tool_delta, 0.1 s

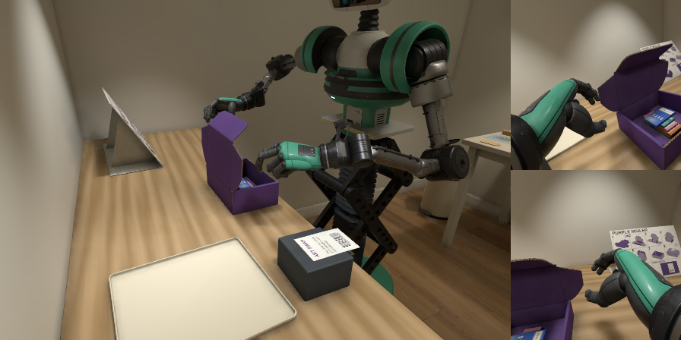R -138 277 1083, -31 60 -74, -91 -42 5, 42, tips 15 19 124, 23 75 125, 6 75 125, -10 40 66, -22 39 60. L 39 310 721, -58 72 38, 81 55 20, 42, tips 15 -18 124, 23 -75 125, 7 -75 125, -10 -40 66, -22 -39 59. Base. Camera 475, 0 39 92, 100 -1 0

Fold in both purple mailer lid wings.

R495507508504505507501t500500500i500500500m501500500r500500500l500500500 L493490500504507482499t500500500i500500500m500500500r500500500l500500499
